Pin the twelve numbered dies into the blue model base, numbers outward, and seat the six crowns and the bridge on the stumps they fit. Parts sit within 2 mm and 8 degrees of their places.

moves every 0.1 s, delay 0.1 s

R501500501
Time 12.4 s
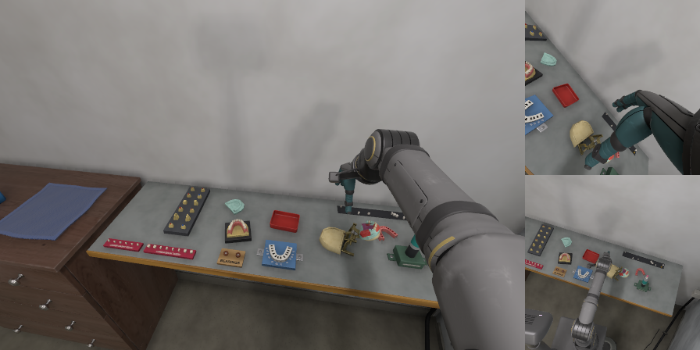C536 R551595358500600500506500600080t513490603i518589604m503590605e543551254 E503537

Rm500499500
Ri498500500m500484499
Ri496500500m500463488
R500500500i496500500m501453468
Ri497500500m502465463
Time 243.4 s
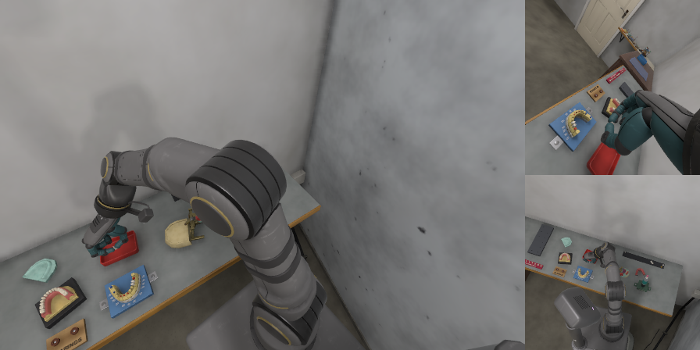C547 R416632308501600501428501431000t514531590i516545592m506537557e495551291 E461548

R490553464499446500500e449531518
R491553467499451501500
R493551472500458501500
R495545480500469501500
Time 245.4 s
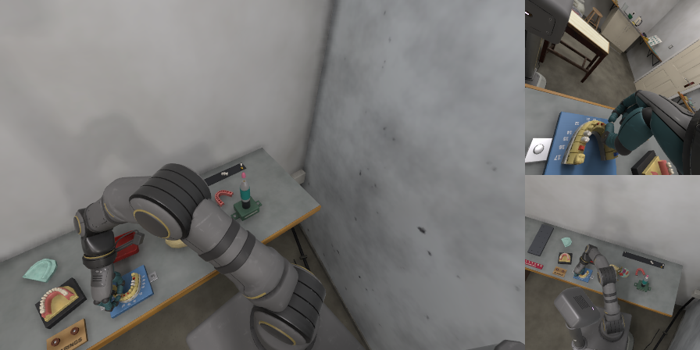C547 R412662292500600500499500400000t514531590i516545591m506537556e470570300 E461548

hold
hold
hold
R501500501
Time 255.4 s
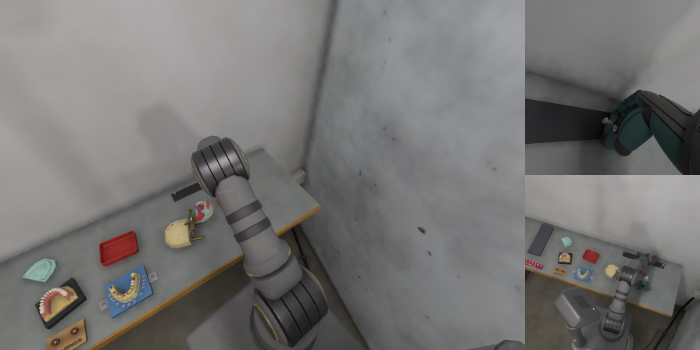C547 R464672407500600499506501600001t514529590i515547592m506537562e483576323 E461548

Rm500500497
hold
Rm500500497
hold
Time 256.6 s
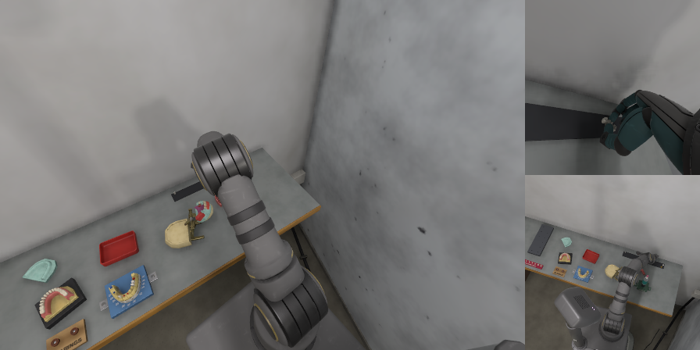C547 R464665405500600500504500600000t515529591i516547592m506537556e485572320 E461548

R488444450500488500500
R484443441500485500500
R482444436500482500500
R479448432499478500500
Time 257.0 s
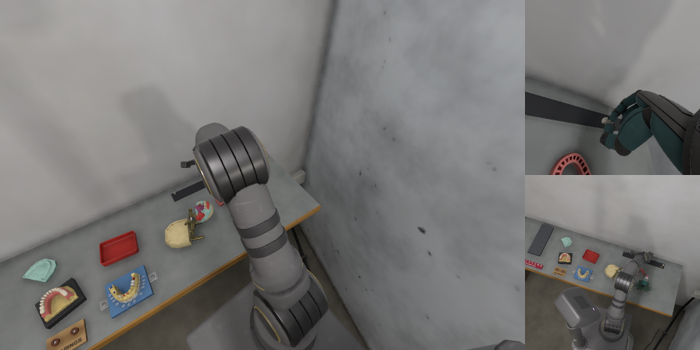C547 R460648390499600500492500600000t515529591i516547592m506537556e492559308 E461548

R476452430499475499500
R473458427499470499500
R470463426500467499500
R467471424499462500500
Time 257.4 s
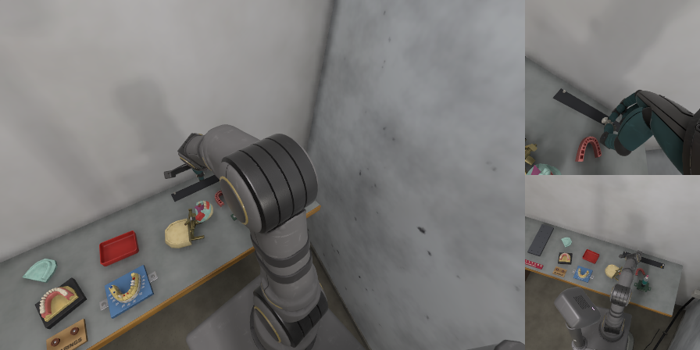C547 R453634369500600500466500594000t515529591i516547592m506537556e503550292 E461548

R464478424499458500500
R460487424499454500500
R457495425499451500500
R456504428499448500500
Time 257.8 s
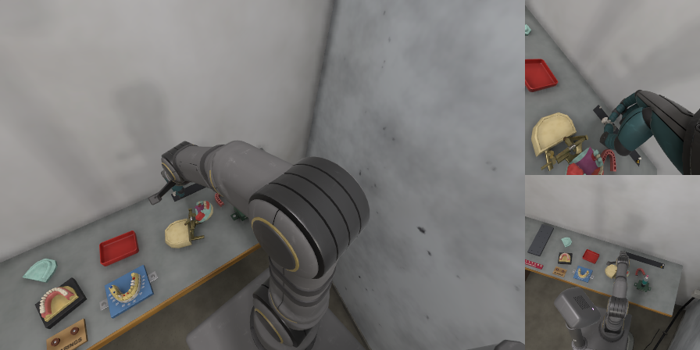C547 R442627346501600500430500571000t515529591i516547592m506537556e512547280 E461548

R455512431499446500500
R455520435499445501500
R454526439499445501500
R454532443499445501500
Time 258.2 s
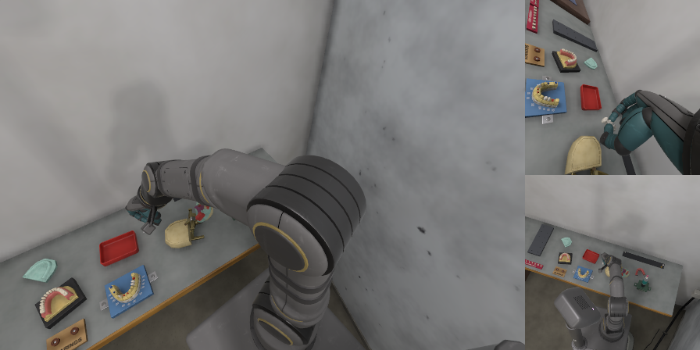C547 R427631326501600500402501518000t515529591i516547592m506537556e508547284 E461548

R454537446499445501500
R455542449499445501500
R456545452499447501500
R461547458499452502500e438530522
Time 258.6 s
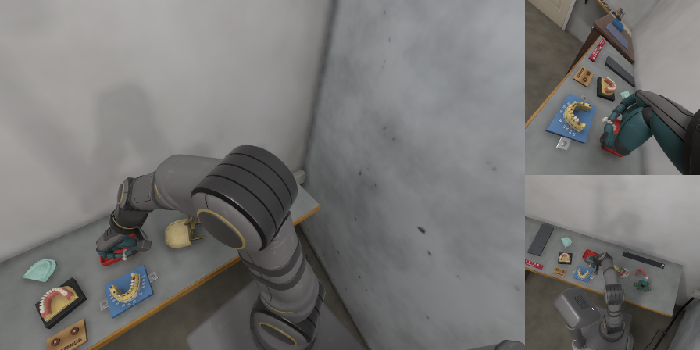C547 R416642309502600501405502467000t515529591i516547592m506537556e498550287 E461548

R467546465499459502500
R476541476499470501500
R485535484499481501500
R492526492499490500500
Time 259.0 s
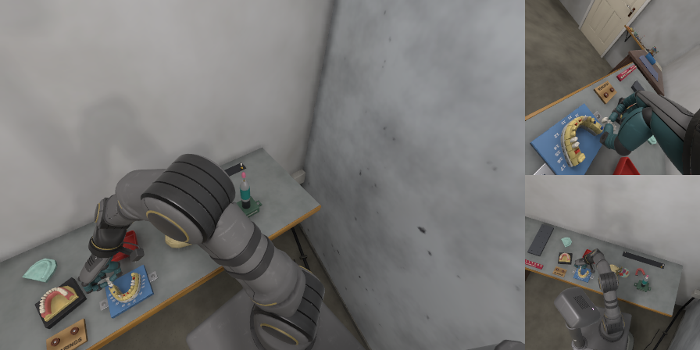C547 R406656297501600500429501430000t515529591i516547592m506537556e478560294 E461548

R497517497
R499509500
hold
hold
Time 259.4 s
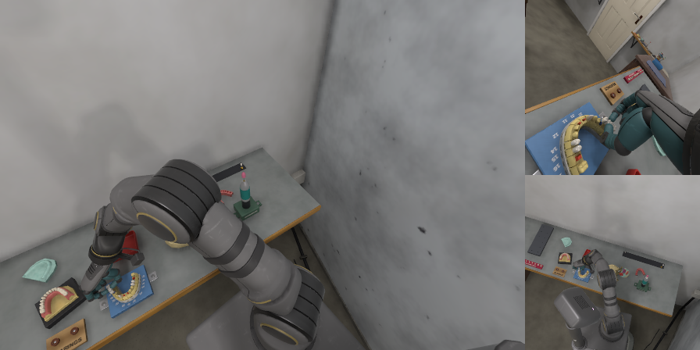C547 R405661296501600500431500427000t515529591i516547592m506537556e475563295 E461548

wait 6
R501501501
R501502501
R501504501
R501504501
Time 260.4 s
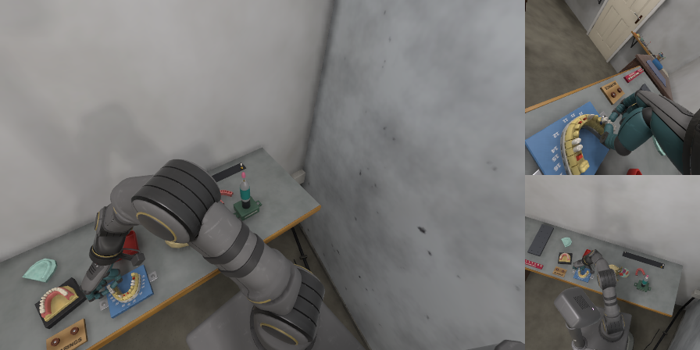C547 R405662297501600500431500427000t515529591i516547592m506537556e475563295 E461548

hold
hold
hold
hold
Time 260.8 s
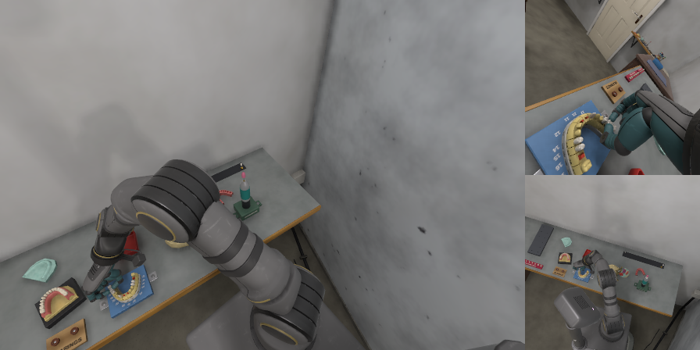C547 R405662297501600500431500427000t515529591i516547592m506537556e474564296 E461548

hold
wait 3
R500500500t500503499i500496497
R500501500
R501502500
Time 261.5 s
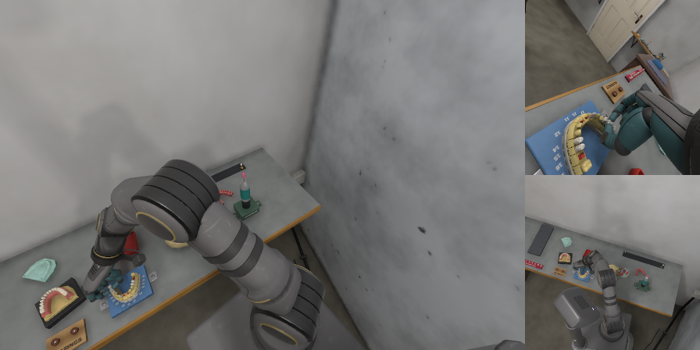C547 R405662297501600500431500427000t515529591i516547592m506537556e474564296 E461548

R501502501
hold
hold
hold
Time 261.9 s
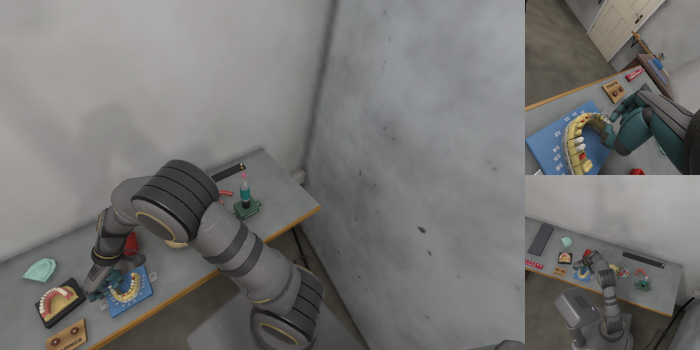C547 R405663297501600500431500427000t515529591i516546591m506537556e474564296 E461548

hold
hold
hold
Rt500502499i500498499
Rt500501500i500499500
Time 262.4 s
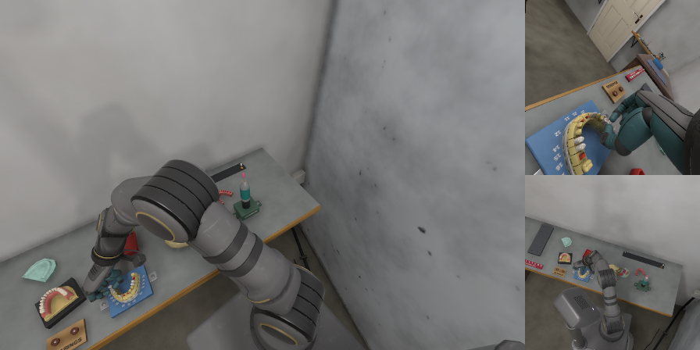C547 R405663297501600500431500427000t515529591i516546591m506537556e474564296 E461548

Rt500499500i500501500
Rt500498500i500502500
Rt500497500i500503500
Rt500497500i499503500
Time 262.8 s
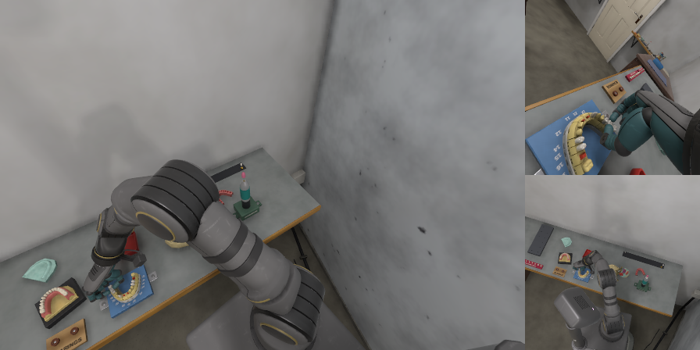C547 R405663297501600500431500427001t514528591i516547591m506537556e474564296 E461548

Rt500497500i499506500m500500502
Rm500500504
Rm500500505
Rt500500499
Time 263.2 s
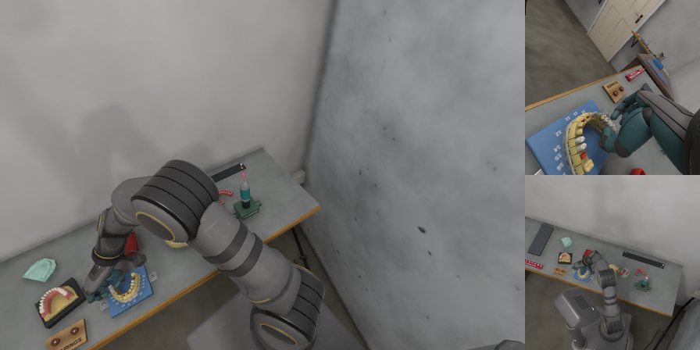C547 R405663297501600500431500427007t514524591i515553591m506536558e474564296 E461548

Rm500500503
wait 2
R500496500
R500493501
R502486506501500501500
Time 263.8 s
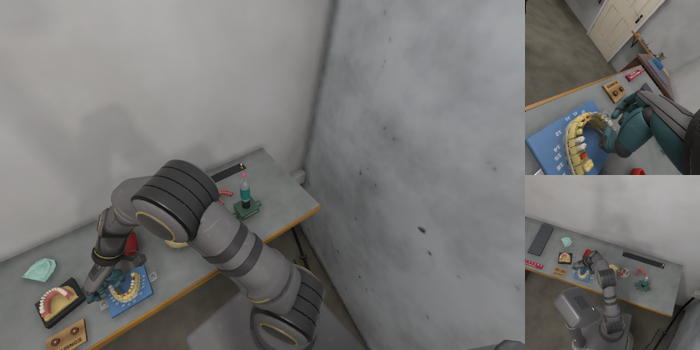C547 R405663297501600500431500427008t514524590i515554591m506536562e474564296 E461548

R503480515501501501500
R507474530502503502500
R509472546502505503500
R513474564503506504500
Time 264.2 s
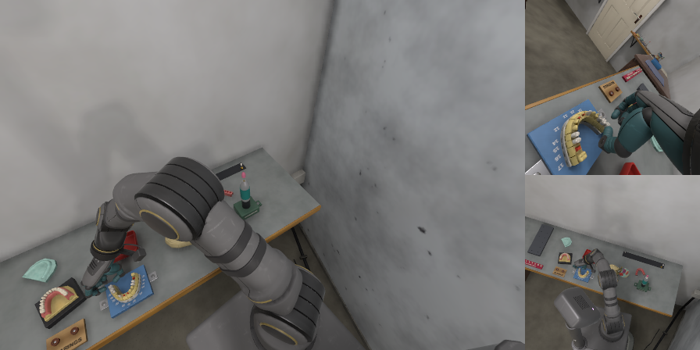C547 R406657301499600501430500428008t514524590i515554591m506536562e478561296 E461548

R515478577504507504500
R517485585505508504500
R518491589506508504500
R519498591506509505500
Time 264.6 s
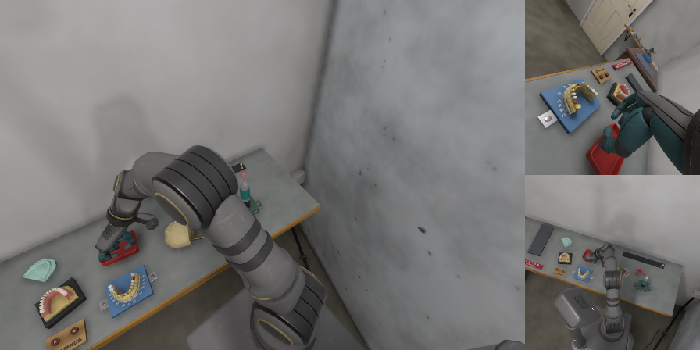C547 R409651321496600505426500433008t514524590i515554591m506536562e481561300 E461548

R519504591506509505500e497519531
R519512591506509505500
R518518589506508504500
R518524586506508504500
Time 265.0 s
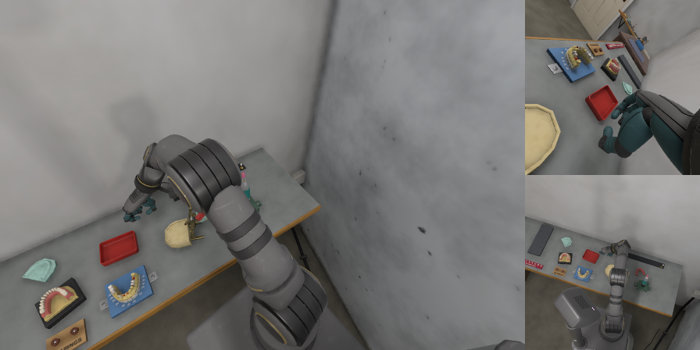C547 R414651348492599511420500440008t514524590i515554591m506536562e481566309 E461548

R517528581506508504500
R515530569506507503500
R511529555505506503500
R507523536
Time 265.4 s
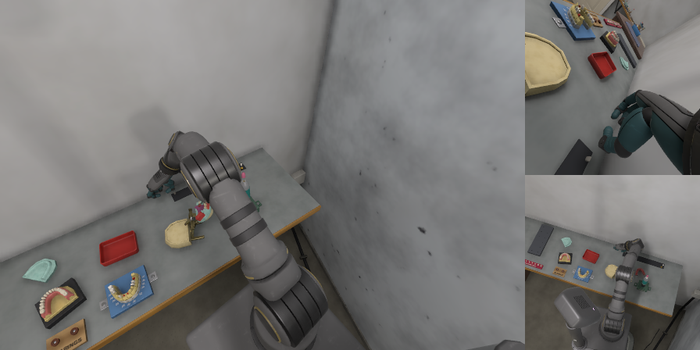C547 R419660376489598518415500447008t514524590i515554591m506536562e480581324 E461548

R504517521
hold
hold
hold
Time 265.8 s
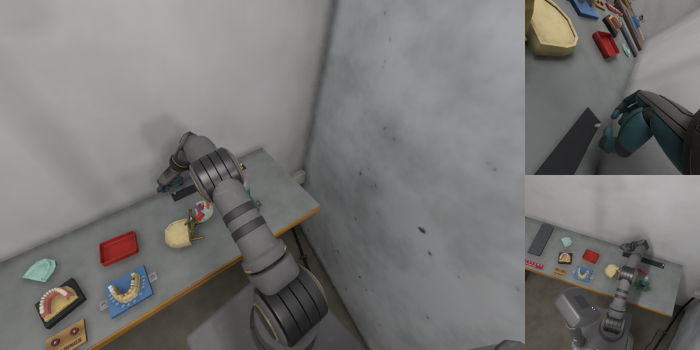C547 R420665383488597520414500449008t514524590i515554591m506536562e480585327 E461548

hold
R500500500
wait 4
R501502500
R501505499
R500511499
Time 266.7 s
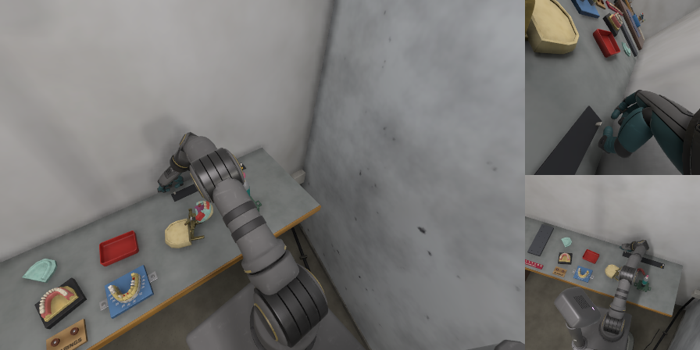C547 R420666383488597521414500449008t514524590i515554591m506536562e480586327 E461548

R500515498
R500516499
R500513499
hold
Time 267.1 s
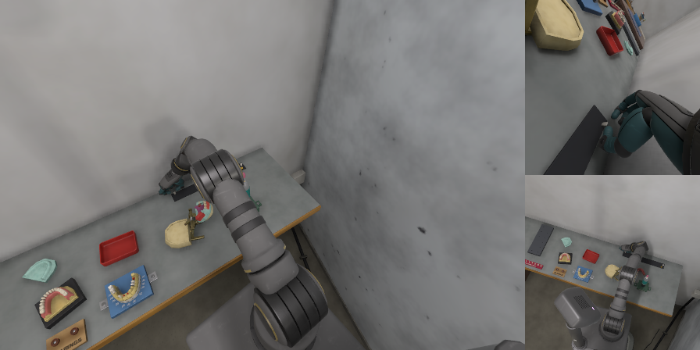C547 R420670383488597520414500449008t514524590i515554591m506536562e480587328 E461548

hold
hold
hold
hold
hold
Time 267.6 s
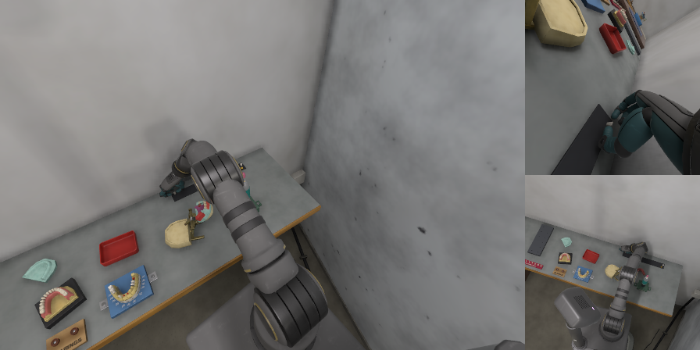C547 R420672383488597521414500449008t514524590i515554591m506536562e480588328 E461548

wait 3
Rt500505500i500495500
hold
hold
Ri501495500
hold
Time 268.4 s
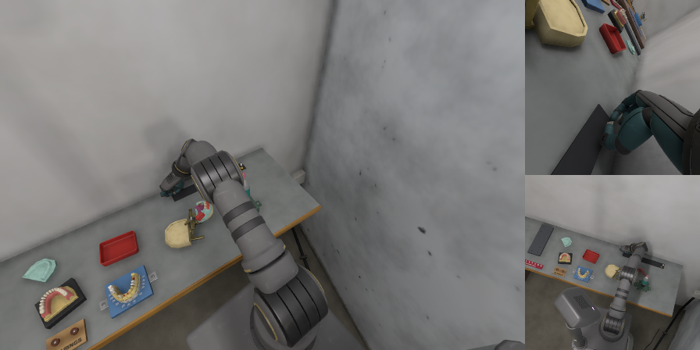C547 R420672383488597521414500449001t514529590i515550591m506536562e480588328 E461548

Rt500502500i500495500
Rt500501500i500499500
Ri500499499m500500499
Rt501501498i501498498m500500498
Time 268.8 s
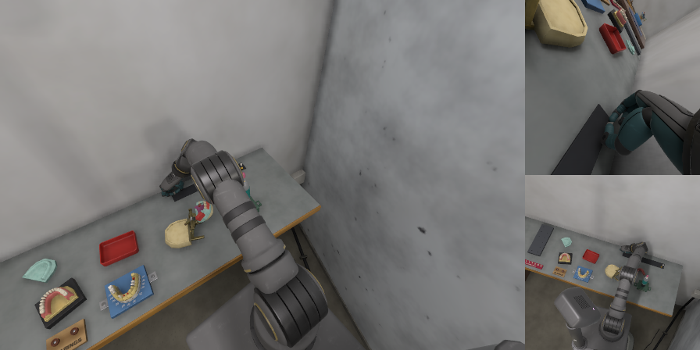C547 R420672383488597521414500449000t514530591i515546592m506536562e480588328 E461548

Rt501503499i501497499m500500497
hold
Rm500500497
Ri500497499
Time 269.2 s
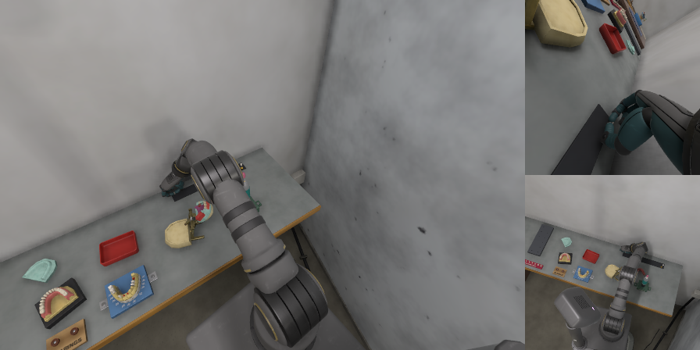C547 R420672383488597521414500449000t515530590i516546592m506536559e480588328 E461548

Rt500502499m500500498
hold
Ri500498499
hold
R501499500
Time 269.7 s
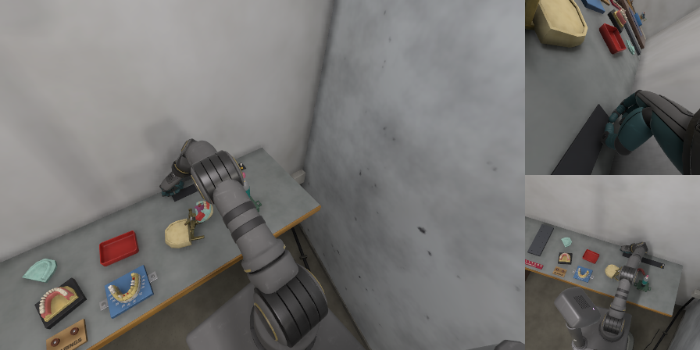C547 R420672382488597521414500449000t515530590i516545592m506536557e480588328 E461548

R502498500
R504497497
R507497494
R510498491
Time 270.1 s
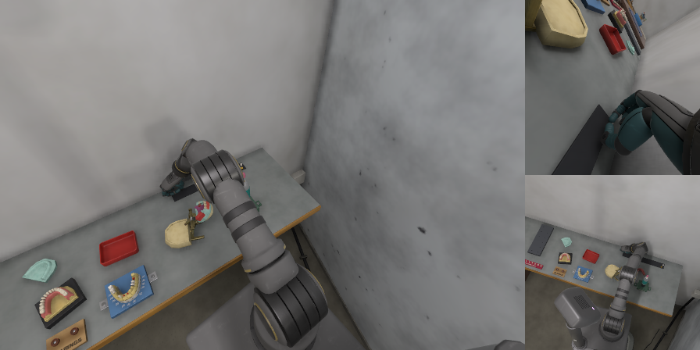C547 R421671382488597521414500449000t515530590i516545592m506536557e480588328 E461548

R511499490
R510502491
hold
R504502497
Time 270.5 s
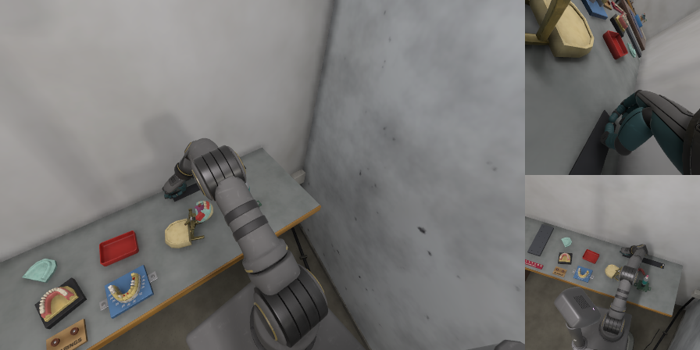C547 R424671379488597521414500449000t515530590i516545592m506536557e481584327 E461548

hold
hold
hold
Rt500501499i500499499
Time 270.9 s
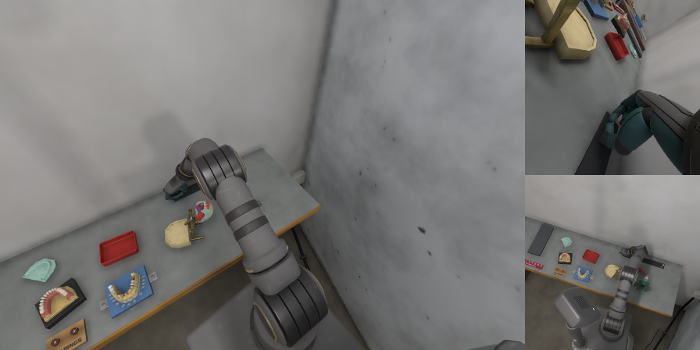C547 R424672379488597521414500449000t515530590i516545592m506536557e482583327 E461548

R500500500t500499500i500499500
Ri500501500
Rt500498500i500502500
Rt500498500i500503500
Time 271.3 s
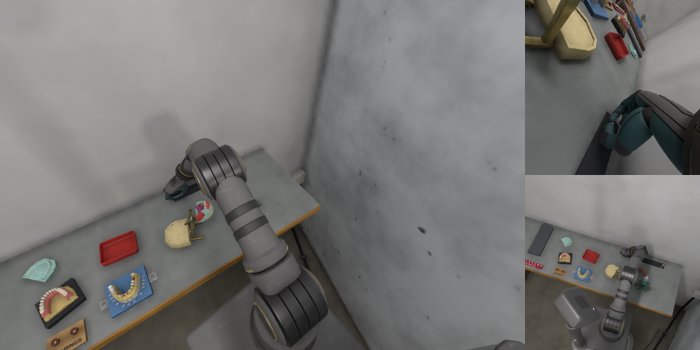C547 R424672379488597521414500449000t514529590i516546592m506536557e481583327 E461548

Rt500497500i499503500
Rt500495500i499507500m500500502
Rt500497500m500500504
Rt500499500
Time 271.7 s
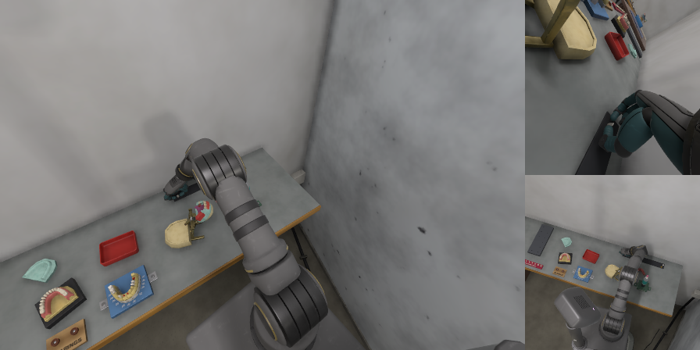C547 R424672379488597521414500449006t514525590i515552592m506536558e481583327 E461548

Rm499500503
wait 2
R501496500
R501492500500501500500
R501485500500504500500
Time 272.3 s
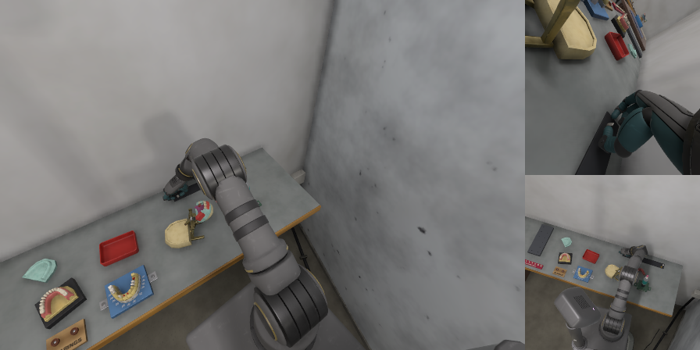C547 R424672379488597521414500449008t514525590i515554592m505536562e481583327 E461548

R501478500499510499500
R501472501497521499500e500476482
R501469501496531498500
R501470502494542499500
